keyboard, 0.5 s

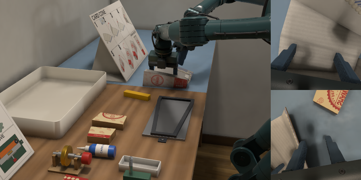R 187 490 1523, -24 97 6, 59 9 81, 41. L 116 522 1401, 5 98 20, 97 0 -25, 80. Base. Camera 1317, 0 37 93, 100 -1 0

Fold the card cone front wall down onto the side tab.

R> a12 r1 s12 q3 l4
